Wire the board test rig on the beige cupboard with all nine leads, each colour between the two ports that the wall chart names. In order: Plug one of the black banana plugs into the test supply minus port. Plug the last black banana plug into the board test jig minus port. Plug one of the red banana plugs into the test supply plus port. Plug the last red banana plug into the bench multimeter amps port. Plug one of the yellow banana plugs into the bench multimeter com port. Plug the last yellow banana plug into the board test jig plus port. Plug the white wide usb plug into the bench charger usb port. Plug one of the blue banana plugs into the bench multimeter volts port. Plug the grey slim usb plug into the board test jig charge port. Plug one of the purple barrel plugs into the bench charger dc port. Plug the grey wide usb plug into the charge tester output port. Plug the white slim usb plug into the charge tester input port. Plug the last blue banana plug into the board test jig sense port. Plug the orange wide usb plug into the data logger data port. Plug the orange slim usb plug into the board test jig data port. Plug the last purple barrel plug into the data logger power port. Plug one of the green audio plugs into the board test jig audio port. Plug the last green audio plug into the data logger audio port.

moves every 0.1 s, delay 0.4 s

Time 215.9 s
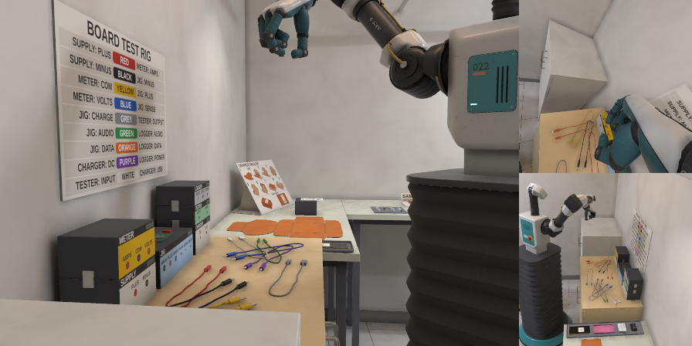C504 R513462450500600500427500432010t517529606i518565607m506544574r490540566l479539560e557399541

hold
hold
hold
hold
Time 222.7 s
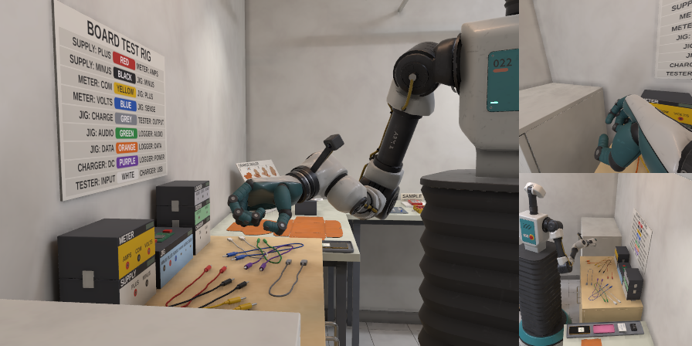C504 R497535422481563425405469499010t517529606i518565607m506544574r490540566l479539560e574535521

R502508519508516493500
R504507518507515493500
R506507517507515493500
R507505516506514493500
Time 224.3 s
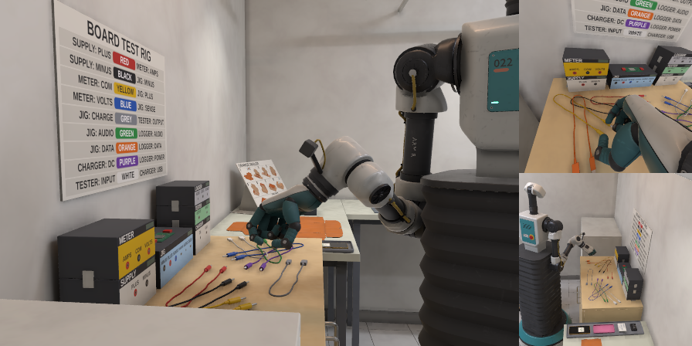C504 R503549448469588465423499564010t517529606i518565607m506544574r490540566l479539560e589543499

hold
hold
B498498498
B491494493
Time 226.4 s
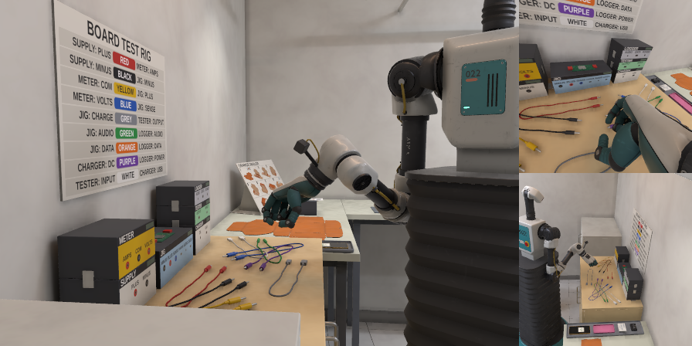C504 R508549496466590472435500576010t517529606i518565607m506544574r490540566l479539560e599544532

hold
R488506496500493500500
R475514493500486500500
R463520489500478500500
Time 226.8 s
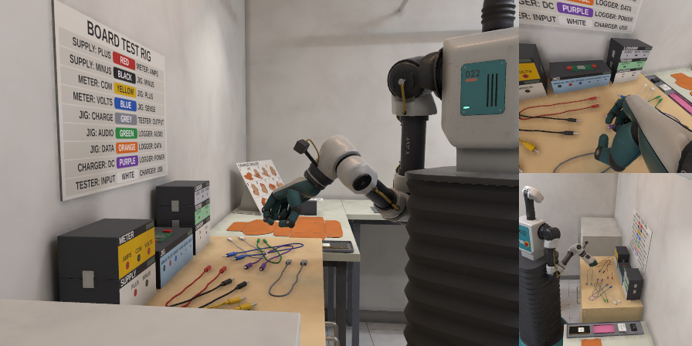C504 R508549498466590472435500576010t517529606i518565607m506544574r490540566l479539560e599543533

R461521485500473500500
R467518482500469500500
R476512480500468500500
R483507478500468500500
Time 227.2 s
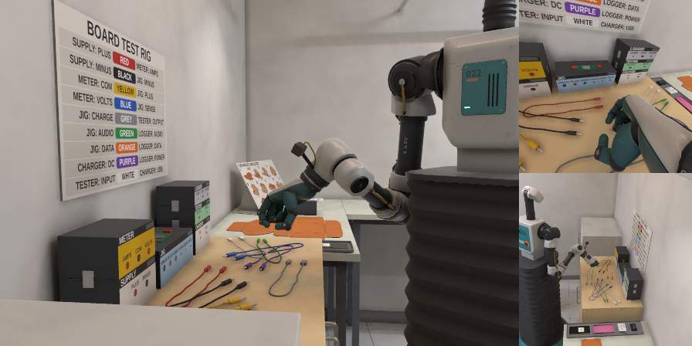C504 R505552496469590469430500571010t517529606i518565607m506544574r490540566l479539560e594543539

R487505477500468500500
R488504477499468500500
R488504477499467500500
R488504477500467500500
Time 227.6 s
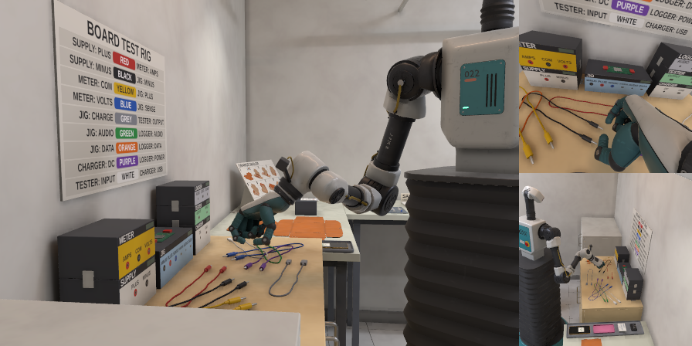C504 R492559490482590460409500541010t517529606i518565607m506544574r490540566l479539560e580536554

R489504476500467500500
R493501476500468500500
R498498475499469500500
R509491475499470501500
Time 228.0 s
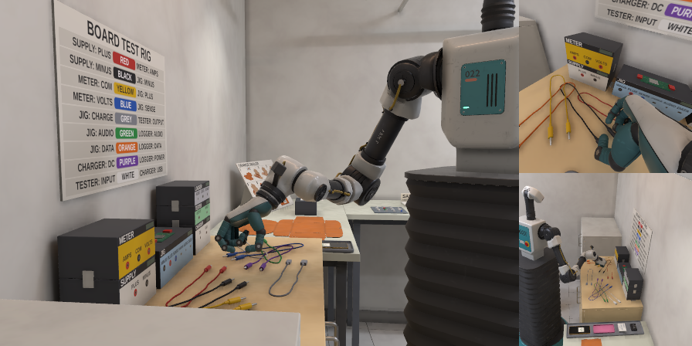C504 R488561482500590456400501501010t517529606i518565607m506544574r490540566l479539560e569530560

R519486477499473501500
R522484481500479500500
R519486486500486500500
R511491492500492500500
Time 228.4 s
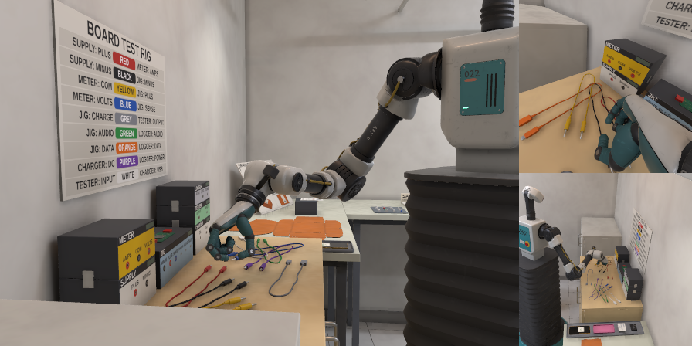C504 R486563473518590460408501460010t517529606i518565607m506544574r490540566l479539560e559527557

hold
hold
R501499499
hold
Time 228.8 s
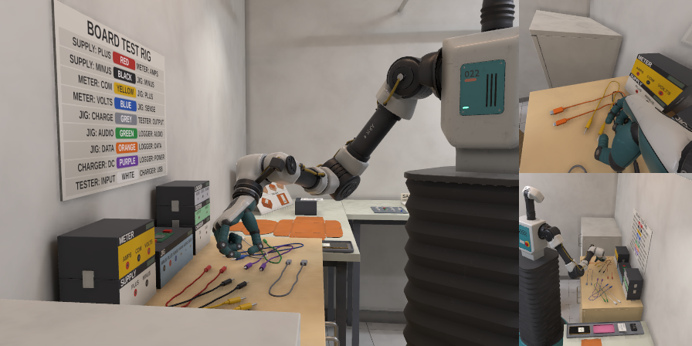C504 R493558466528590467423500436010t517529606i518565607m506544574r490540566l479539560e555526554

hold
B503498504
B512493516
B524487532
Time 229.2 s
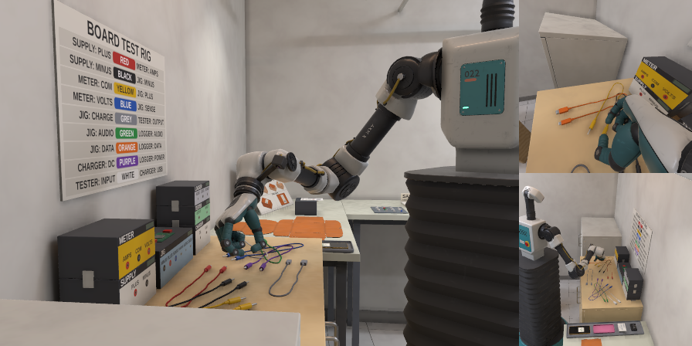C504 R494557466529590468425500434010t517529606i518565607m506544574r490540566l479539560e555526554

B532483543
B534482544
B528485537
B517491523
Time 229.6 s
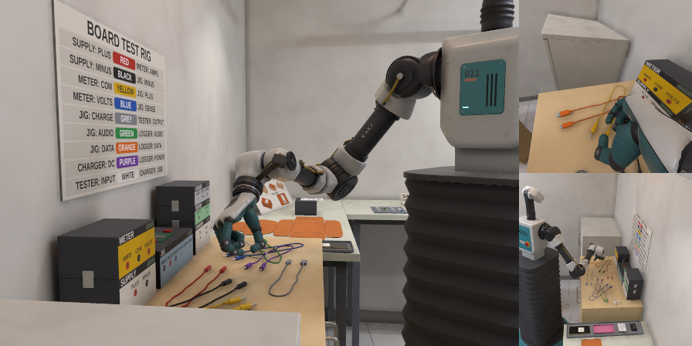C504 R493556462529590468427499431010t517529606i518565607m506544574r490540566l479539560e551526552

hold
hold
hold
hold
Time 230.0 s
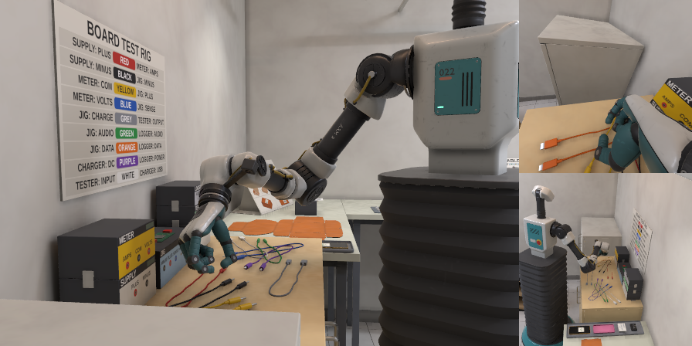C504 R480559441534590472435501424010t517529606i518565607m506544574r490540566l479539560e531526538

hold
hold
hold
hold
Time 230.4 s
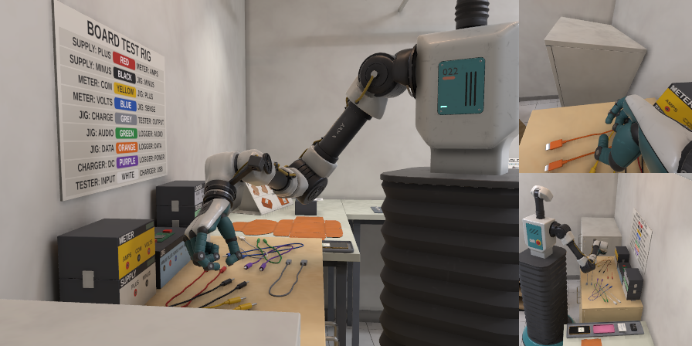C504 R483557441533590472436500423010t517529606i518565607m506544574r490540566l479539560e529526537

hold
R501500507500493500500
R498504515500486500500
R496507525500478500500
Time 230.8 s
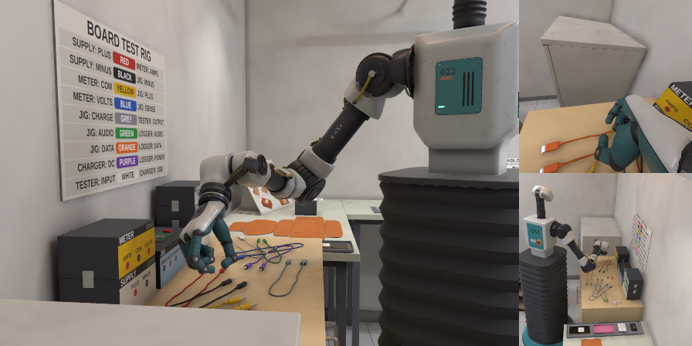C504 R481558440534590472436500423010t517529606i518565607m506544574r490540566l479539560e529526537

R496507530500474500500
R496506532500471500500
R496504532500470500500
R496504532500470500500
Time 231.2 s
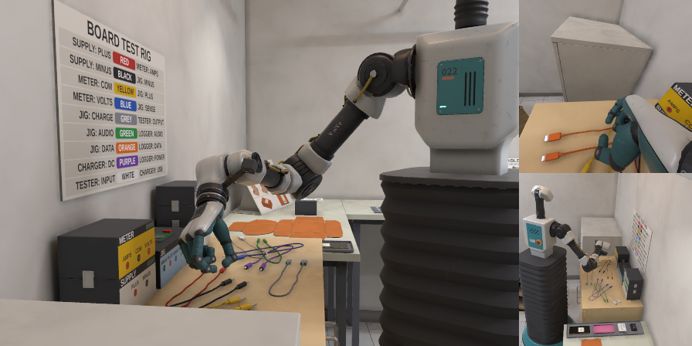C504 R481559444536590476445500416010t517529606i518565607m506544574r490540566l479539560e526523539

R496504532500470500500
R497504533500470500500
R497504533500469500500
R497505533500470500500
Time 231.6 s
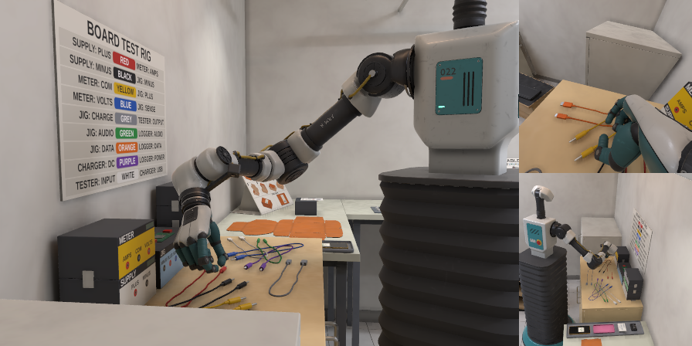C504 R480562457543590491479500402010t517529606i518565607m506544574r490540566l479539560e518513543

R497507532500470499500
R498511530501472500500
R499514526501475500500
R500513520501481500500
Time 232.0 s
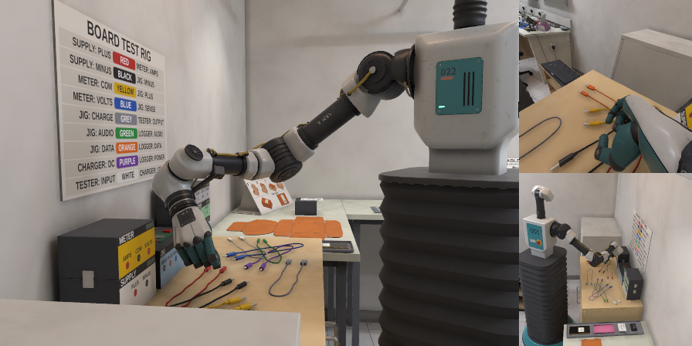C504 R478564470543590507518500402010t517529606i518565607m506544574r490540566l479539560e514511539

R500510514501487500500
R500505507501493501500
R501501503
hold
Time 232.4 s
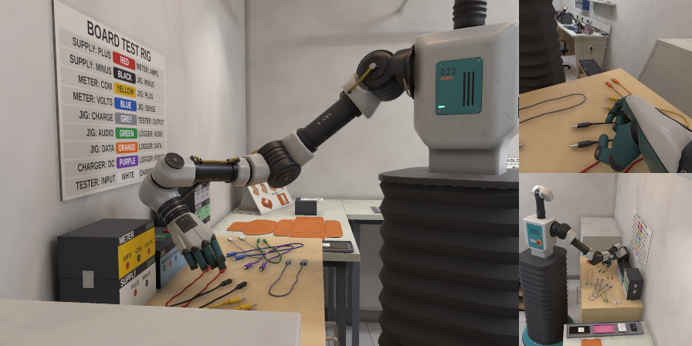C504 R476568482538590521550499413010t517529606i518565607m506544574r490540566l479539560e512514529

hold
hold
R506507503t500499500i500501500
R511515506500501500500
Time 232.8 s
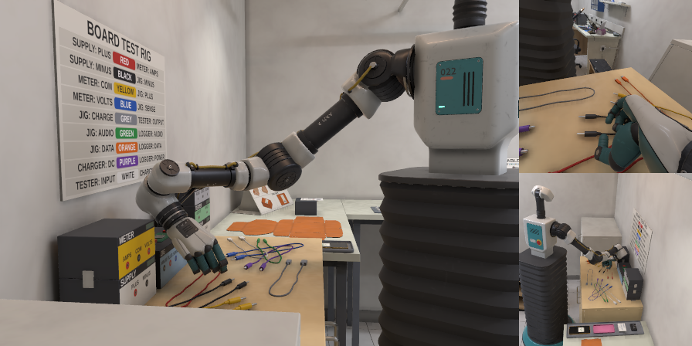C504 R476571484536590525558500418010t517529606i518565607m506544574r490540566l479539560e512515525

R514521508500502500500
R513520507
R509516504500501500500
R506511502
R503506501
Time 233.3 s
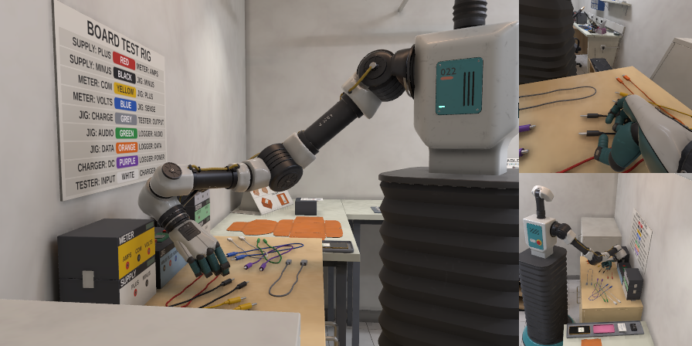C504 R478573485536590525557500418011t517528606i518565608m506544574r490540566l479539560e513516527

hold
hold
Rt499500502i499500501
Rt500504501i500496501
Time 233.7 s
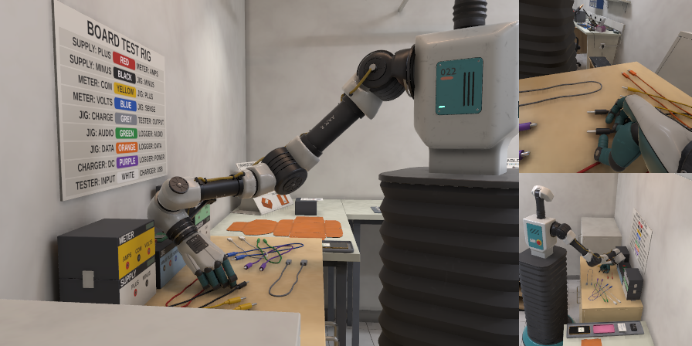C504 R481580487536590524556500417012t517528606i518566608m506544574r490540566l479539560e516518528

hold
Rt500504500i500495500
Rt499503500i500495500
Ri500495500
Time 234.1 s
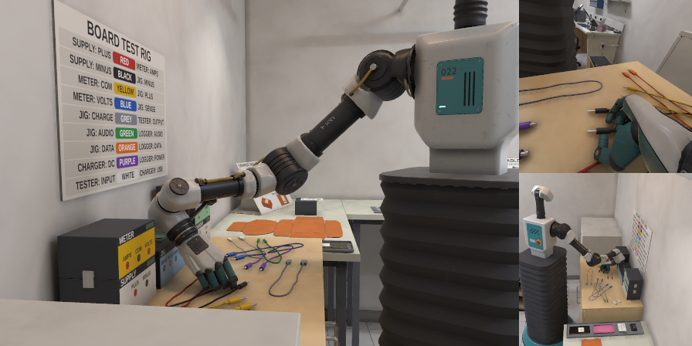C504 R481580487536590524556500417012t518528605i518566607m506544574r490540566l479539560e516518528

Rt499502500
Rt499497501i500496501
Ri500496501
Ri500496501
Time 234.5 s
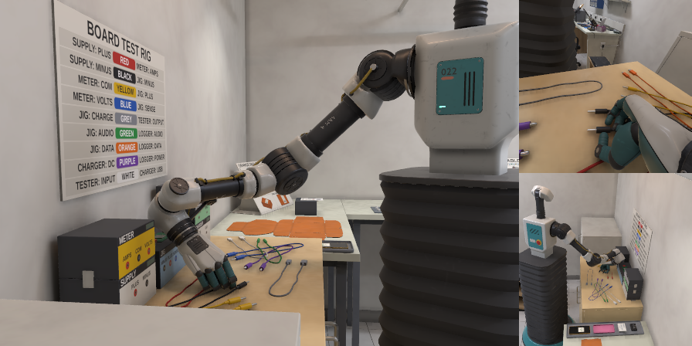C504 R481580487536590524556500417006t518532606i518561607m506544574r490540566l479539560e516518528

Ri500495500
Rt499502499i500499499
Rt500506498i501496497m500500498r500500498l500500498
Rt500509497i501494496m500500497r500500497
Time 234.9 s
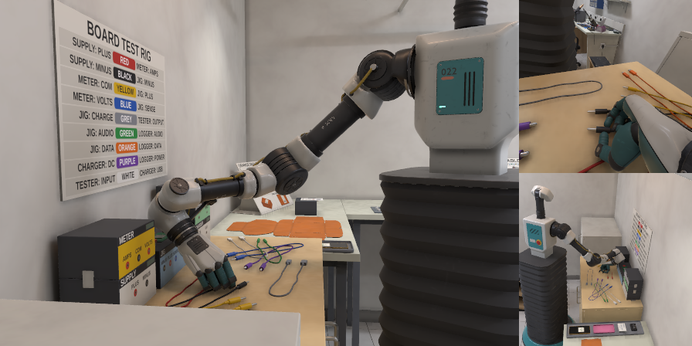C504 R481580487536590524556500417004t518532606i518557608m506544574r490540566l479539560e516518528

Ri501493496m500500497l500500497
Rt500508497i502492497m500500497r500500497
Rm500500497r500500497l501500497
Rm500500497r500500497
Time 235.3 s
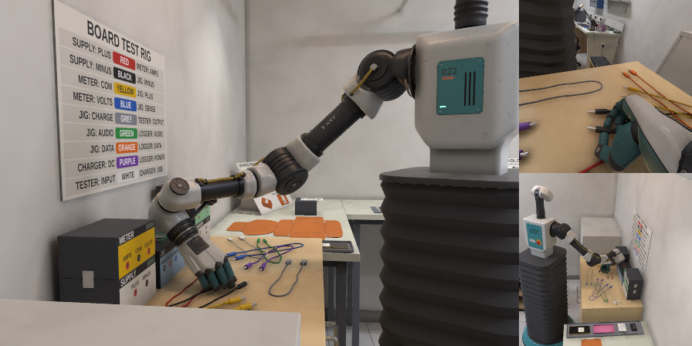C504 R481581487536590524556500417002t518532605i519555607m506544574r490540566l479539559e516518528

Ri500491495m500500497r500500497l501501498
Rm500500497r500500497l500500498
hold
Ri502492496m500500497r500501498l500500498
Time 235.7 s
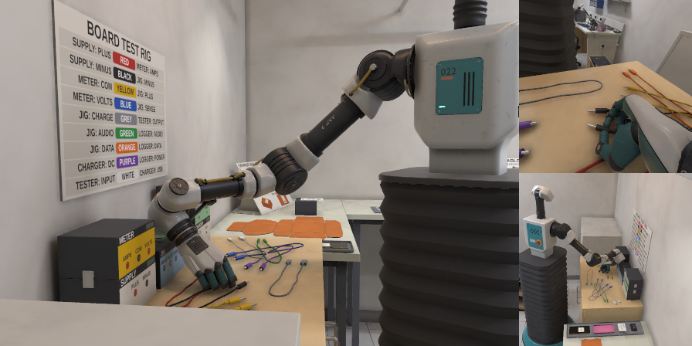C504 R481581488536590524556500417000t519534606i520555607m506544570r490540562l479539556e516518528

hold
hold
Rm500501498r499501499l500501499
hold
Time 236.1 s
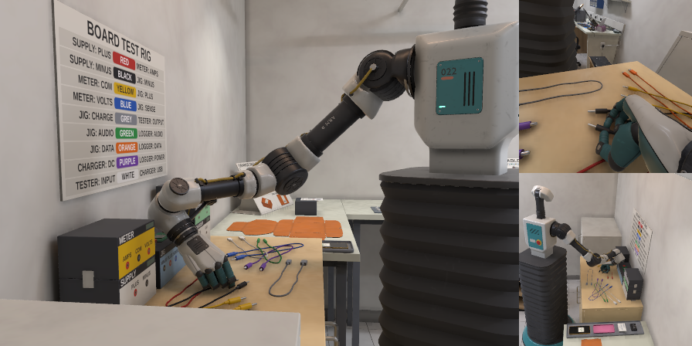C504 R481581488536590524556500417000t519534606i519555607m506544566r490539559l479540553e516518528

hold
Rr500501499l500501499
hold
R502498500
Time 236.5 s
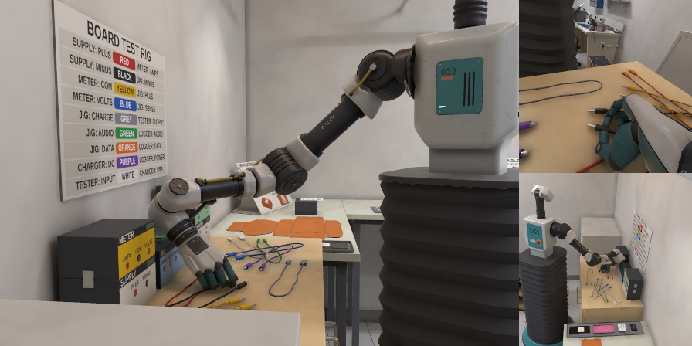C504 R481581487536590524556500417000t519534606i521555608m506544564r490541558l479540552e516518528

R502494500r500502499
R502490500
R502487500t500505497i499494497
R501484500t500502498i499496498
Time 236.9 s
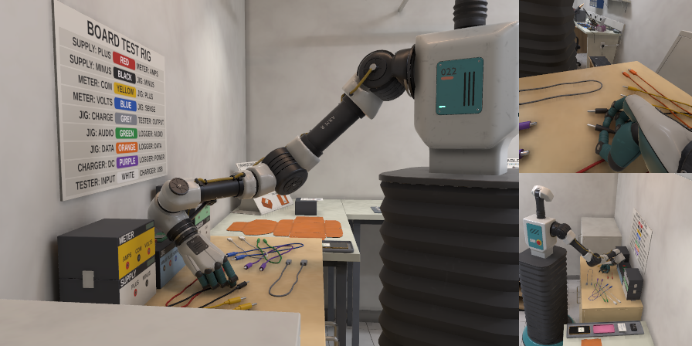C504 R481581487536590524556500417000t519534606i521555608m506545563r490542556l478541551e516518528

R502482498
R503481488497501504500m500500501r500500501
R506482475495503508500l500500501
R508482460494504509500
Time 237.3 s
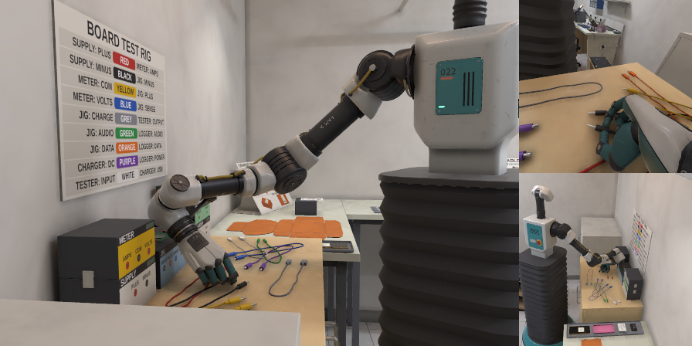C504 R481578488536590524556500417000t518534606i520555608m506545563r490543556l478542551e516517530

R510480450496507506500
R509479446499514501500
R508480448502521496500
R508480450503524492500
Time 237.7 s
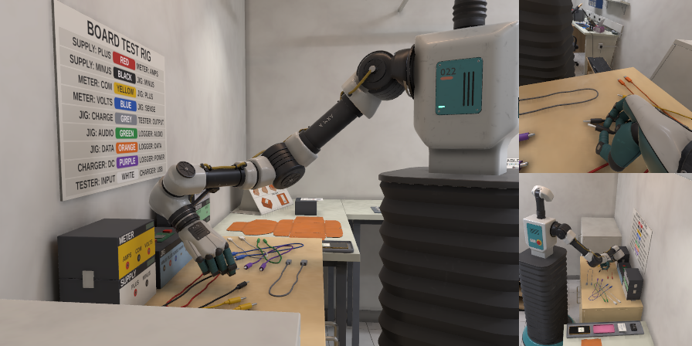C504 R482572483532592521555500416000t519534606i519555608m506545563r490543556l478542551e515515535

R508479450502524491500
R506476451501525493500
R504475455500527496500
R501475464500529499500
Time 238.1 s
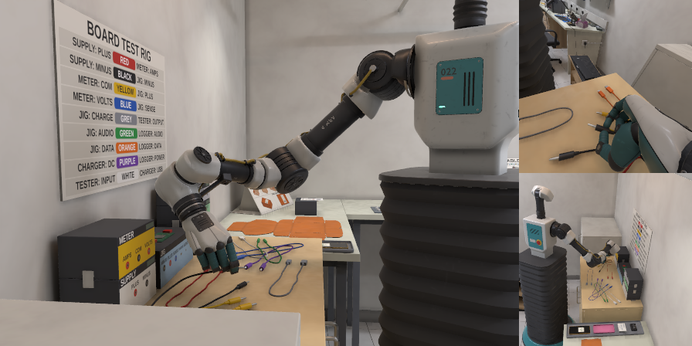C504 R485565465532594515541500409000t519534606i519555608m506545563r490543557l478542552e517518530

R500477473500531500500t500503498
R498478479500532500500t500504498i501495498
R498479482499532499500t500505497i501494497r500500499
R497479483498531498500t500506497i501493496m500500499l501500499
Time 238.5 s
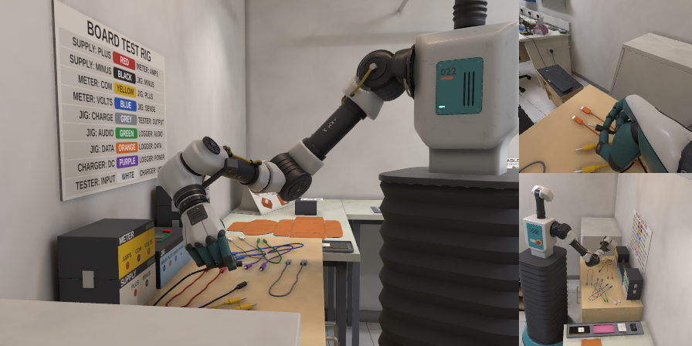C504 R487557446544590504509500400000t519534606i519555608m506545563r490543557l478542552e518522523

R496479483498531497500t500507496i501492495
R496478484497531496500t500508496
R496478485496530495500
R496477487495531495500t500509495i502490495
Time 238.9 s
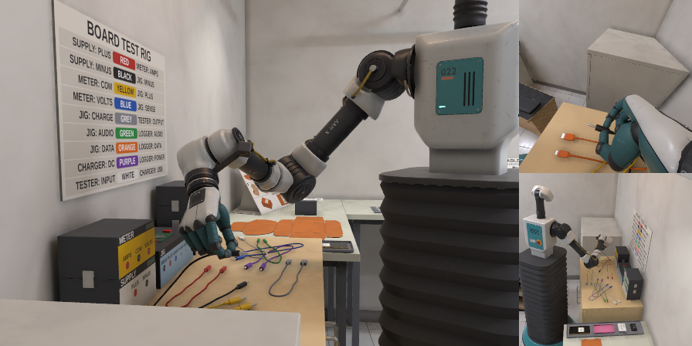C504 R486549436542590486469500405000t519534606i519555608m506545563r490543557l478542552e521524527

R496477489495530495500
R497475490495531496500t500508496i502491496
R498474492496531497500t500509495i502490494
R499473493495531498500
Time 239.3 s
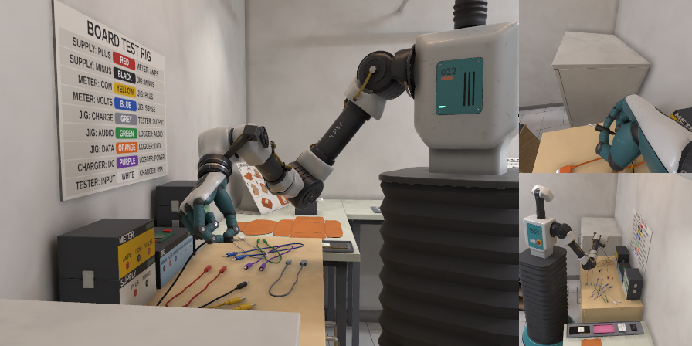C504 R484541429537587467434499425000t519534606i519555608m506545563r490543556l478542551e526528526

R499473495493530498500
R499474497490529498500
R500473500488529499500
R501472502488529499500
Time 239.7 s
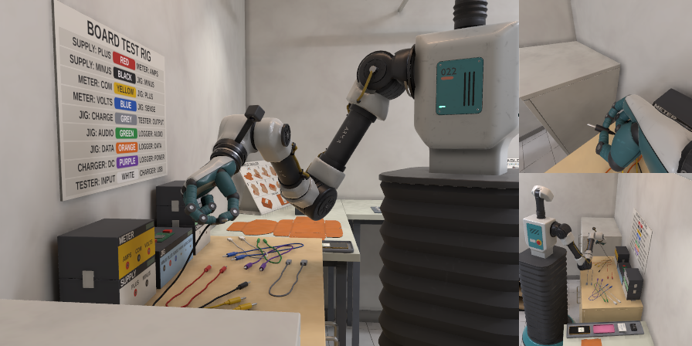C504 R482532425525582449410500457000t519534606i520554609m506545563r490543556l478542551e534534517

R502469503488528501500
R501459505490526502500
R501449507493523502500
R500441509493521502500
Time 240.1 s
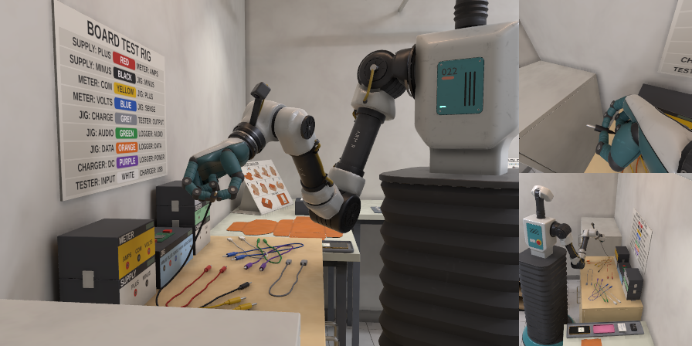C504 R480522424504574433400500494000t519534607i521554609m506545563r490543556l478542551e546539502

R500440510491519503500
R499438510491516504500
R500438510492513505500
R500438510493513505500t501508496i499491495
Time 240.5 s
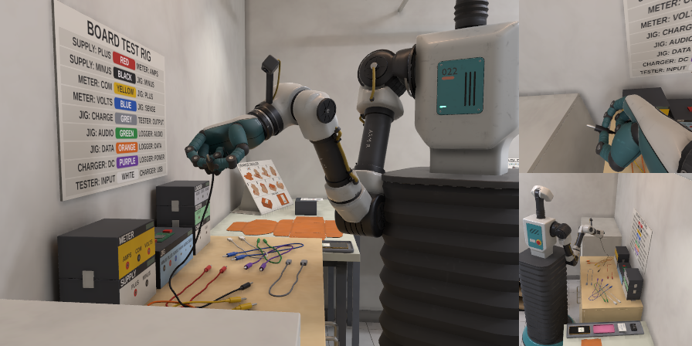C504 R479508426479564426404500528000t518534607i521554609m506545563r490543556l478542551e556538484

R500439510493515505500t501505497i499494496
R500438510493513505500i499494497
R501439511492510506500t501505498i501495497
R503445517494513505500t500504498m500500501
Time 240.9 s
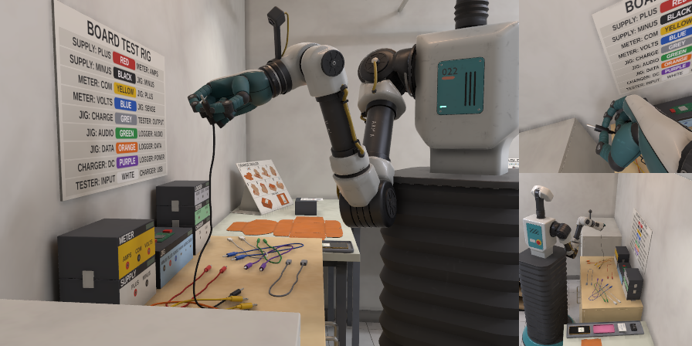C504 R478485430460555427412500548000t518534607i521554609m506545563r490543556l478542551e554529466

R506453523496520504500l500500501
R509467528499526502500r500500501
R513481531500530501500t500505498i501494497
R516496538500530500500t500506497i501493496
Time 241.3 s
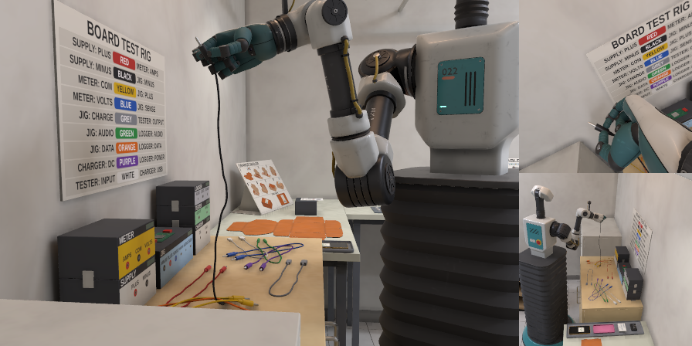C504 R476462434445545430421500562000t519534606i519554608m506545563r490543556l478542551e549516452

R518505545500529500500t500507496r499500499
R520512552500525500500t501508496i502492495m500500499l500500499
R521515555500521500500t501509495i502491494
R522516556500517500500t501510495
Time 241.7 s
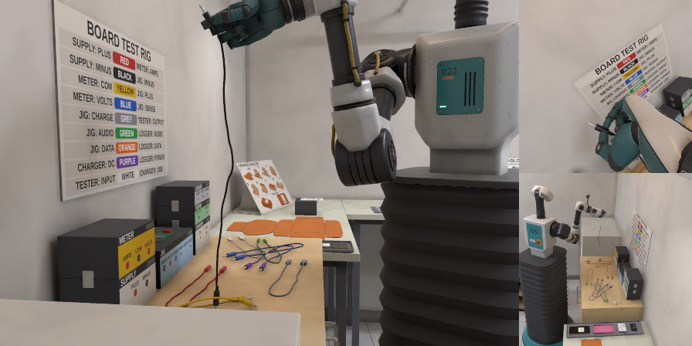C504 R478449444425541448443500582000t519534607i519554608m506545563r490543557l478542551e548506444

R522515555501514500500i500490493
R521514551501513500500i501490494
R518512545500513500500
R514509535500510500500
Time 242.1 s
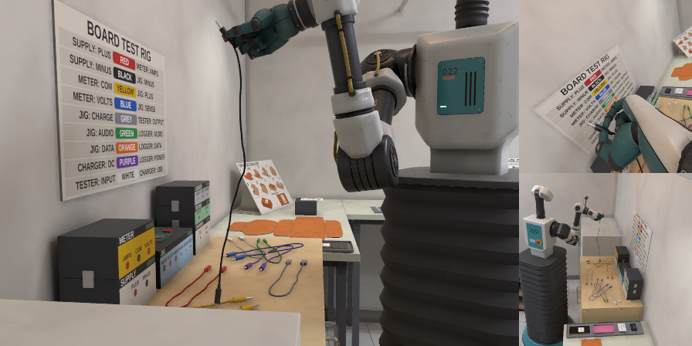C504 R484452463412541475473501596000t519534606i521554609m506545563r489543556l478542551e549510447

R510506524500506499500
R507503513t500508496i502492495
Rt500505498i501495497
R503499500501501500500t500504498
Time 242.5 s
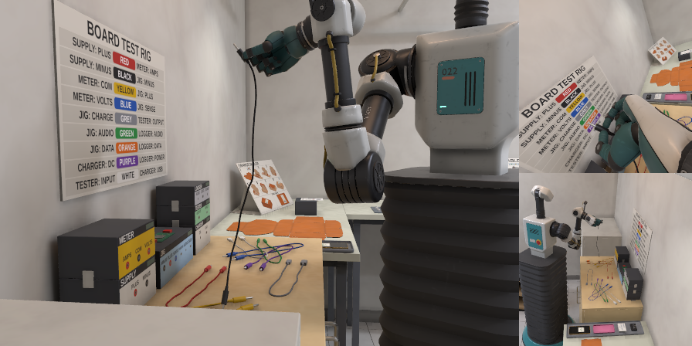C504 R491458483409540491491500600000t519534606i519554608m506545562r489543556l478542551e544517456

Rm500500501
Rl501500501
Rr500500501
hold
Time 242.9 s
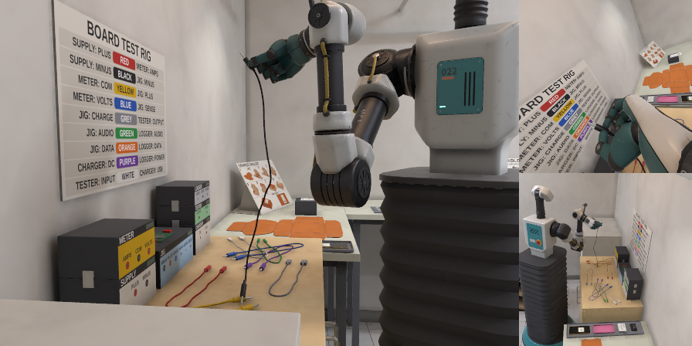C504 R493460490409541496496500600000t519534606i520554609m506545562r489543556l478542551e540519460

hold
hold
hold
hold
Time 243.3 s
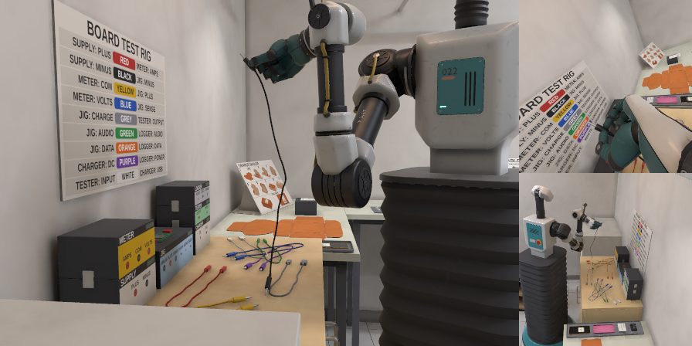C504 R494460490409541497496500600000t519534607i519554608m506545563r489543556l478542551e540519460

hold
R488500501499500506500
R475504500499500511500
R470519497500500511500
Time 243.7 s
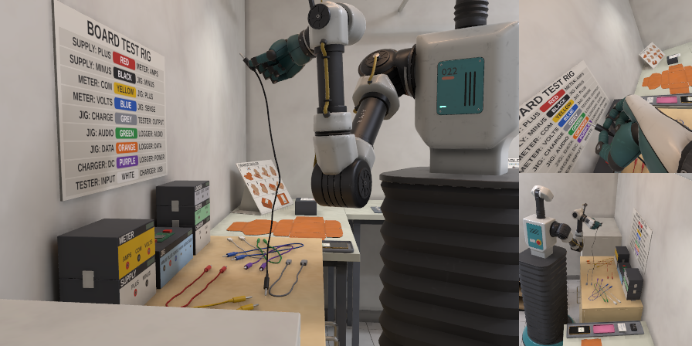C504 R494460490409541497496500600000t519534607i519554608m506545563r490543557l478542552e540519460

R477535493500499507500t499505497
R492549488500499502500t499506497i501493496r500500499
R505554485500500496500t500507496i502492495l500500499
R513557484500500491500t500504498i501495497m500501499
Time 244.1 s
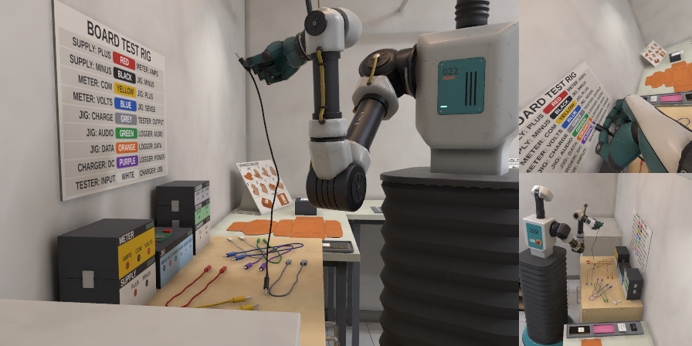C504 R489460490406535497497500600000t519534607i519554608m506545563r490543557l478542552e537523467

R513556484500499487500
R509555484501495483500m500500501
R506552485502492479500m500500501l501500501
R503547486503486477500
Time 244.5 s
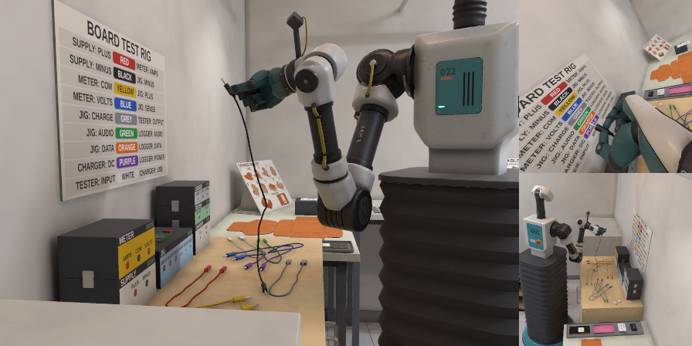C504 R483476487405531496496500600000t519534606i519554608m506545563r490543556l478542551e549536483

R502541486504481477500t500506497i501494496
R501536486505478479500i502493496m500500499
R500535486506476480500t500508496i502492495
R499534486507475482500i502491494l500500499
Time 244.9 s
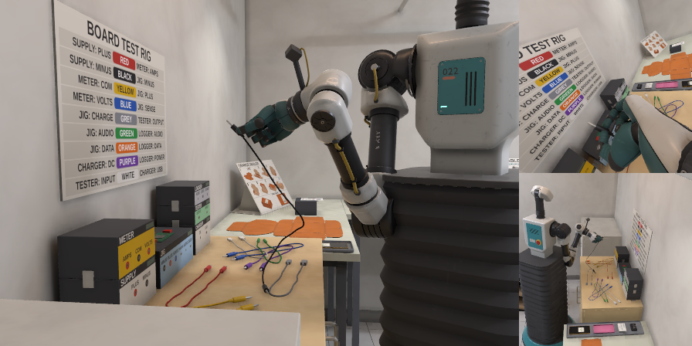C504 R487498481413549493491500600000t519534607i519554608m506545563r490543556l478542551e566541486

R498534486508474484500t500509495i501490493
R496537484509476485500
R494542482510481485500
R490549480508493488500i502490494
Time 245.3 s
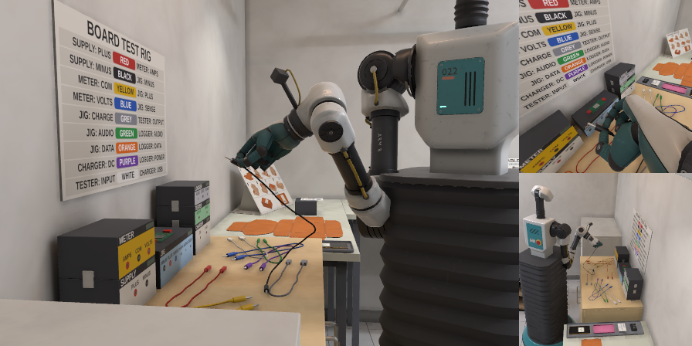C504 R488515475435572476465500594000t519534606i520554609m506545563r490543556l478542551e568542492

R485552481505506493500
R477553483502514497500t501508496i502491495
R470549487500517500500t501509496i502491494
R464545491500522500500i502490494
